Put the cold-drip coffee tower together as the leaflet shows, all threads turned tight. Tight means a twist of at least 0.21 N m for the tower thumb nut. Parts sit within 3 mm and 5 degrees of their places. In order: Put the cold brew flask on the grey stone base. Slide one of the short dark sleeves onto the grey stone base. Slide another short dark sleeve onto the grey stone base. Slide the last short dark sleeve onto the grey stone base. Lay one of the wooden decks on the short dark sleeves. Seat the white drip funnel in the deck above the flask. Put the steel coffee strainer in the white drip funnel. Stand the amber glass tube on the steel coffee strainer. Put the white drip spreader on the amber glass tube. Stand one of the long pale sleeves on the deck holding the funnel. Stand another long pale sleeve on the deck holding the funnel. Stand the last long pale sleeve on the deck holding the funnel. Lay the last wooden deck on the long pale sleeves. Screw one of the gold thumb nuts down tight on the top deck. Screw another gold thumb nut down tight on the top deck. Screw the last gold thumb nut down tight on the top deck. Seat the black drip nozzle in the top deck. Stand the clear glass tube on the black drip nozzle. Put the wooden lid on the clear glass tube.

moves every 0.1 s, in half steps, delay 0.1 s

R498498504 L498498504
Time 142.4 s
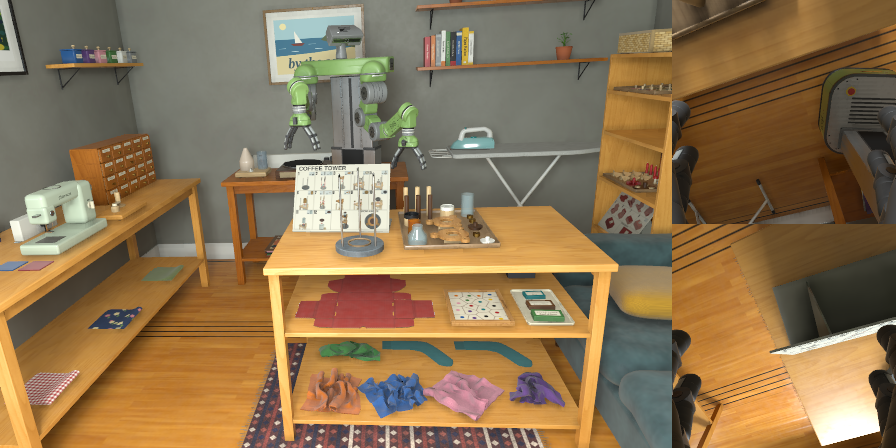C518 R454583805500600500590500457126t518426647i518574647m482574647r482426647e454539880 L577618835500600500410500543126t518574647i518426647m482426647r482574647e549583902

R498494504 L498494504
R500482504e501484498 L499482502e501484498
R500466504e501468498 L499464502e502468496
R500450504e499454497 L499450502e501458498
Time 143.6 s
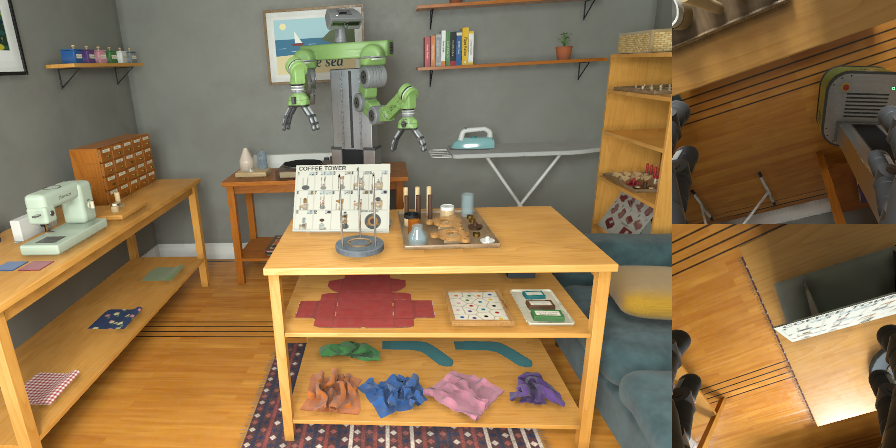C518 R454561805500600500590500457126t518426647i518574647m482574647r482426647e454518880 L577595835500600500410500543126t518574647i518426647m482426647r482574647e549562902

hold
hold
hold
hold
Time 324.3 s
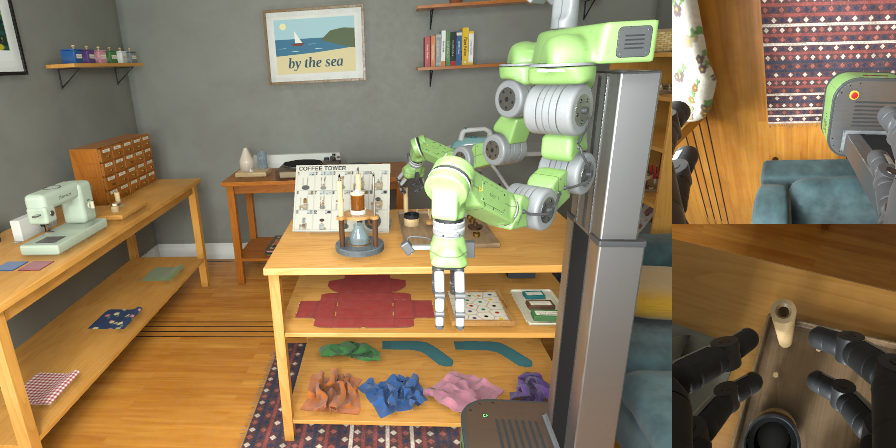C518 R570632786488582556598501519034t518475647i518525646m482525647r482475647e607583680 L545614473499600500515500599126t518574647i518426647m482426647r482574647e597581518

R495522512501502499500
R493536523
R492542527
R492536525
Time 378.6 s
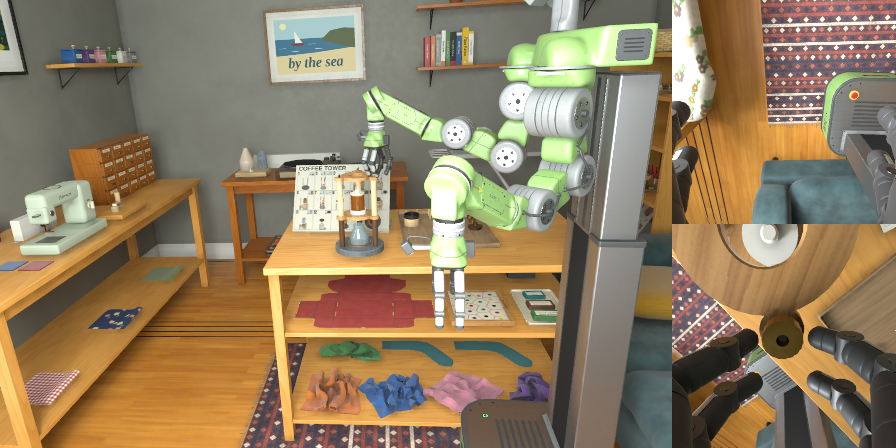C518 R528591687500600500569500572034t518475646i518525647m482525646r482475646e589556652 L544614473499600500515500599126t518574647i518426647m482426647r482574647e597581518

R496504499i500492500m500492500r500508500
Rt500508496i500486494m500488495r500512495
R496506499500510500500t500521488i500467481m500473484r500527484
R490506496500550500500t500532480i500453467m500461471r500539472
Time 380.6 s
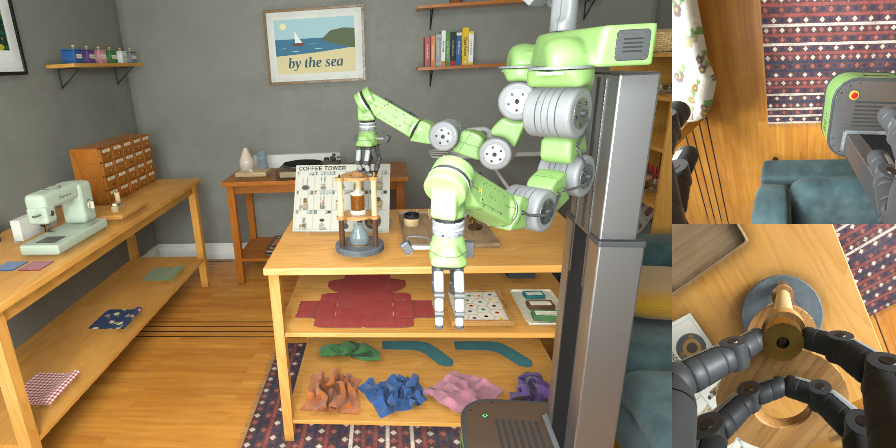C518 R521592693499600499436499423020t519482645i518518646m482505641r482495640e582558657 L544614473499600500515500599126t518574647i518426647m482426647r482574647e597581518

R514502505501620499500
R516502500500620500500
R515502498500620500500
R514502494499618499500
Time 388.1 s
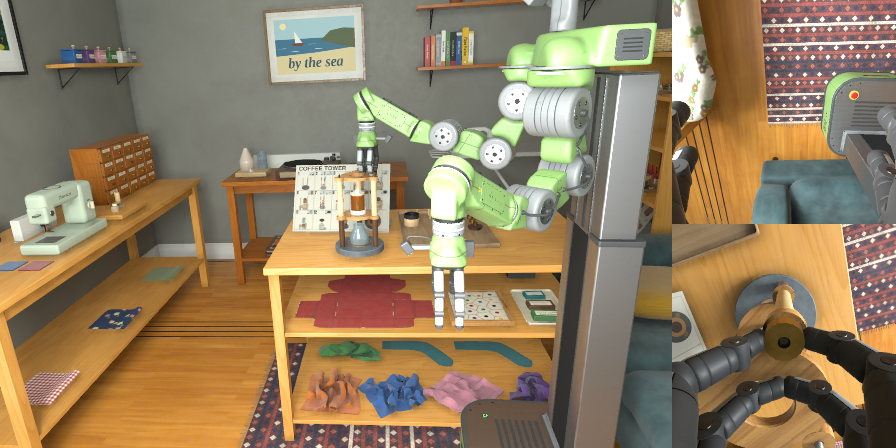C518 R521592692500600500455499410020t518483646i518519646m482504640r482495640e581558657 L544614473499600500515500599126t518574647i518426647m482426647r482574647e597581518

R510502506500616500500
R512502505499612499500
R510502501499596499500
R507502498500576500500
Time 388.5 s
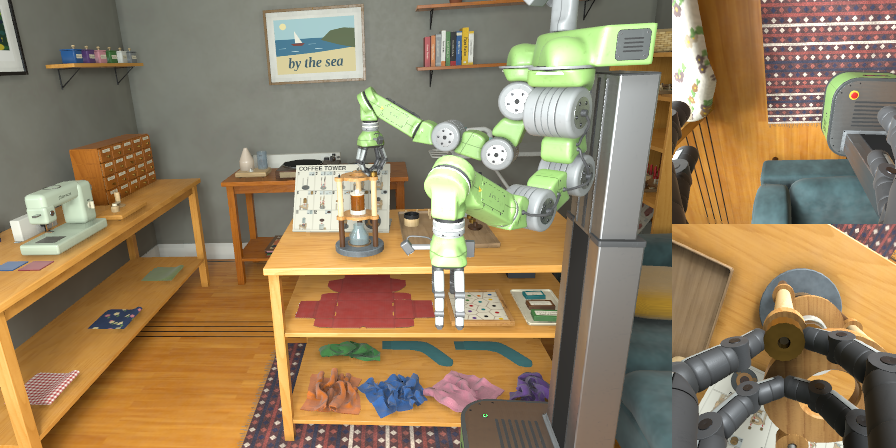C518 R524592694499600500404499471020t518483645i518519646m482504640r482495640e583558657 L545614473499600500515500599126t518574647i518426647m482426647r482574647e597581518

R505500497500566500500
R505502497500564500500
R505502494499564499500
R505500494500566500500
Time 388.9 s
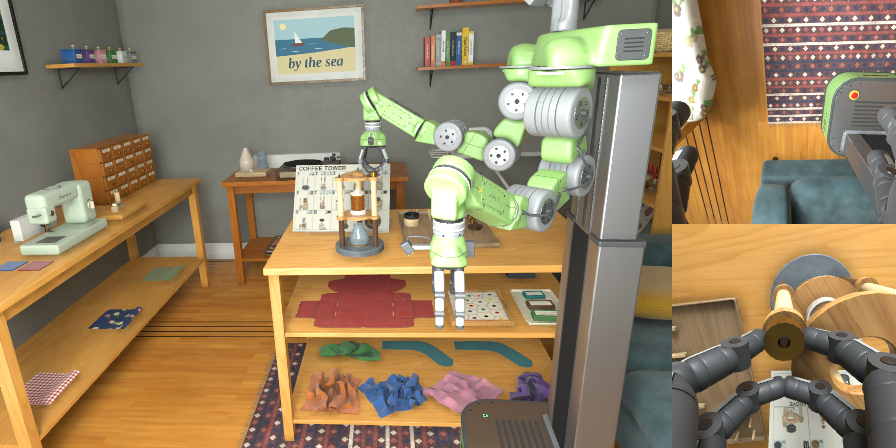C518 R526592694499600500402499521020t518483645i518519646m482504640r482495640e585559657 L545614473499600500515500599126t518574647i518426647m482426647r482574647e597581518

R504502493500564500500i499455470
R504500493500564500500
R502502491499564499500
R501502490499566499500
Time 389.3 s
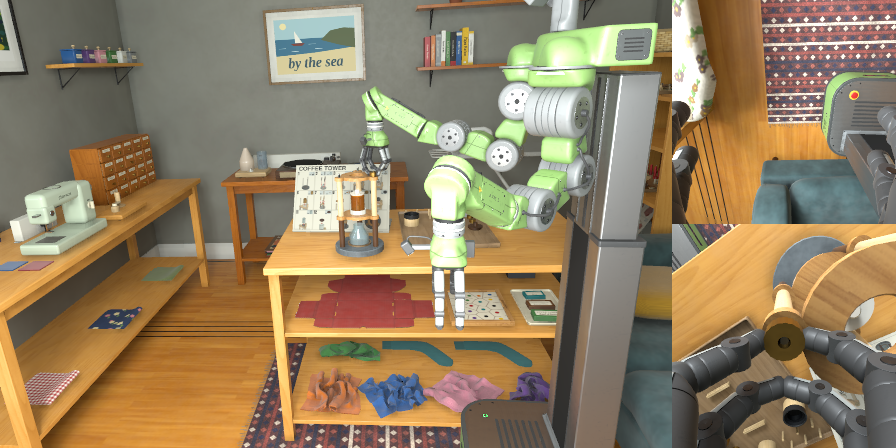C518 R528592693499600501422499562020t518483645i518519646m482504640r482495640e587559656 L545614473499600500515500599126t518574647i518426647m482426647r482574647e597581518

R501500490500566500500
R501500490500566500500i499455470
R499502489500564500500i499455470
R498502490500560500500i499455469
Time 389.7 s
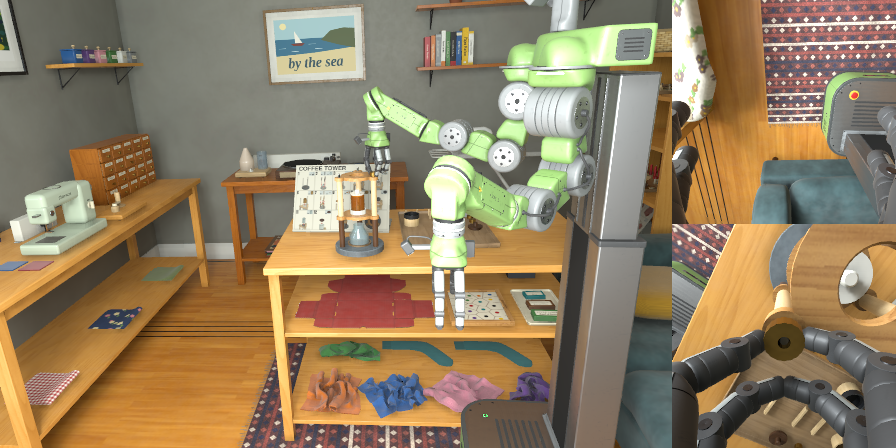C518 R529592692500600500458500591020t517483645i518519646m482504640r482495640e588558655 L545614473499600500515500599126t518574647i518426647m482426647r482574647e597581518

R498500493500540500500i499455469
R496500496500518500500t502531482i498455469
Ri498455470
Ri498455469
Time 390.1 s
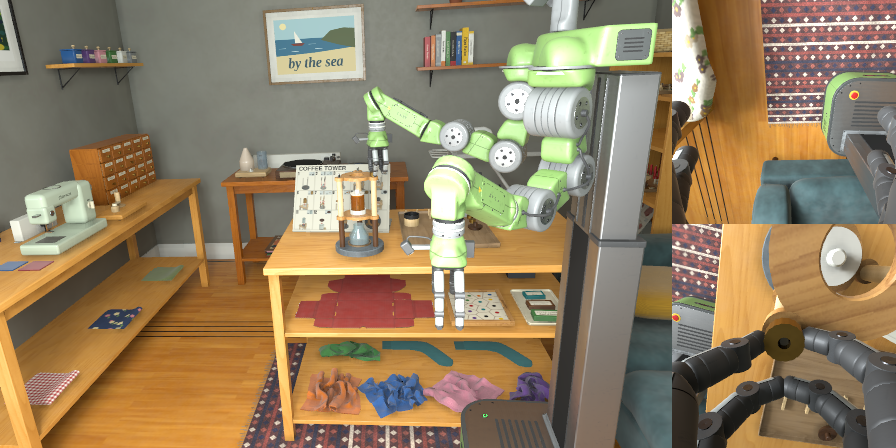C518 R529592691500600500484500599020t517483645i518519646m482504640r482495640e589558654 L544614473499600500515500599126t518574647i518426647m482426647r482574647e597581518

Rt502524487i498464479m500478486r500522486
Rt500509497i499486495m500492496r500508496
Rt500499500i500500501m500500501r500500501
Rt500499500i500501500m500501500r500499500
Rt500499500i500501500m500501500r500499500
R497504500t500498499i500501499m500501499r500499499
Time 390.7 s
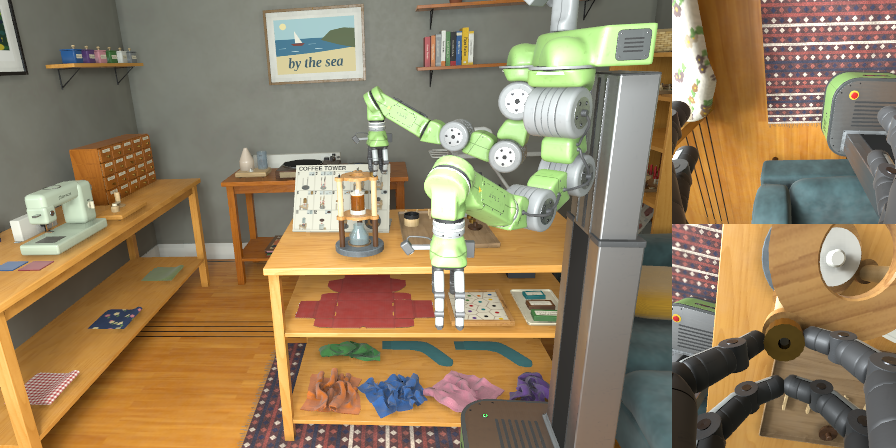C518 R529591690500600500485500599025t517480646i518521647m482506641r482493641e589558654 L544614473499600500515500599126t518574647i518426647m482426647r482574647e597581518

R497502500t500495500i500504499m500507501r500493501
R497486500t501494500i500505499m500513503r500488503
R499468504500498500500t501496501i500504501m500514505r500486505
R506466535500482500500t501499501i500501501m500512504r500489504
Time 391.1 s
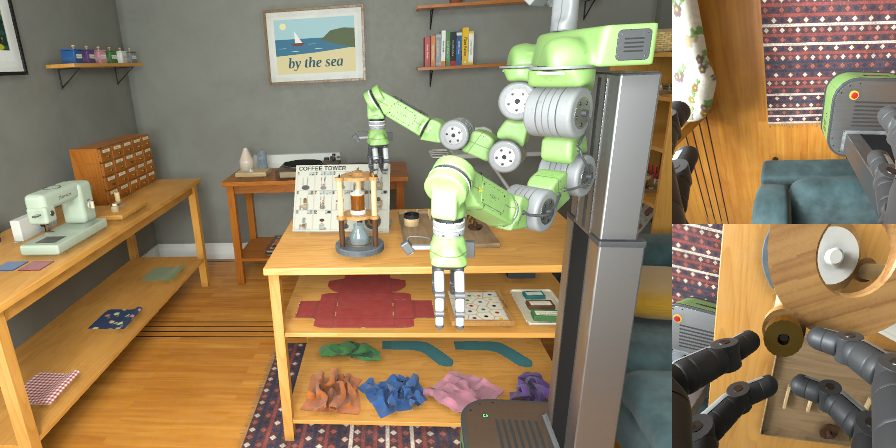C518 R529589691500600500485500599034t517475646i518525646m482515643r482485643e589557654 L544614473499600500515500599126t518574647i518426647m482426647r482574647e597581518

R520478568500464500500r500493503
R533494593500448500500m500504501r500496501
R541508601500440500500
R550518598500436500500
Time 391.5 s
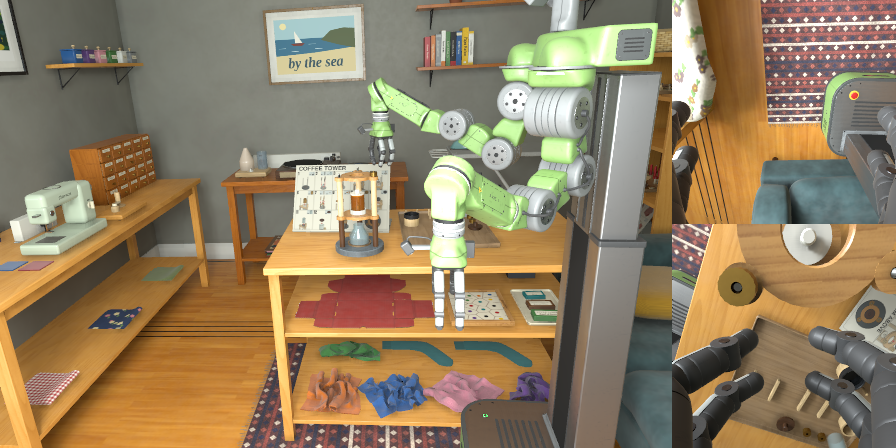C518 R535585705500600500458500591035t518475647i518525647m482524646r482476646e589550660 L544614473499600500515500599126t518574647i518426647m482426647r482574647e597581518

R556526590500434500500m500501500
R564534578501430501500
R571540571503428500500
R577546561503426500500
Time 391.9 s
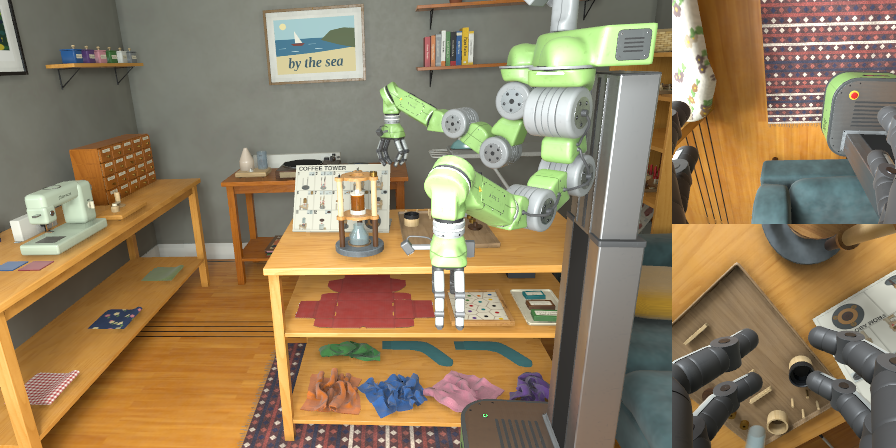C518 R548591723499600499421500561035t518475647i518525647m482525646r482475646e594550668 L544614473499600500515500599126t518574647i518426647m482426647r482574647e597581518

R583552555501422499500
R585556543500422500500
R586558533500422500500
R586560523501420499500
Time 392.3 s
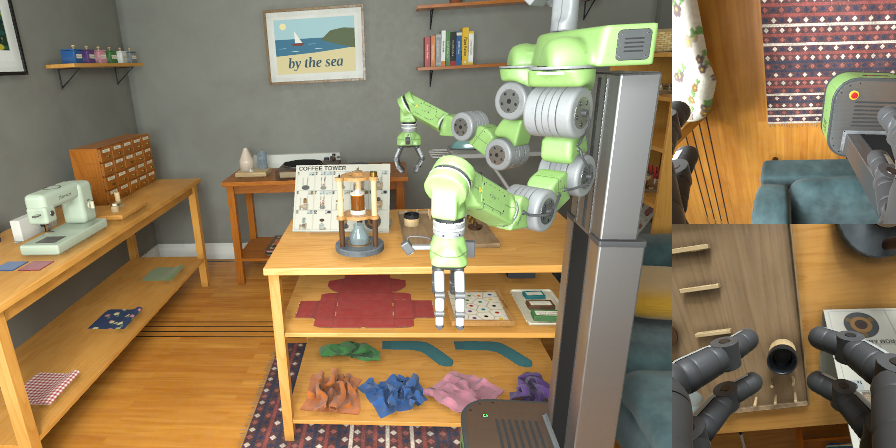C518 R565601734499600499401499511035t518475647i518525647m482525646r482475646e603553670 L545614473499600500515500599126t518574647i518426647m482426647r482574647e597581518

R588562519501420499500
R587562516501420499500
R589564514501420499500
R589564514501420499500
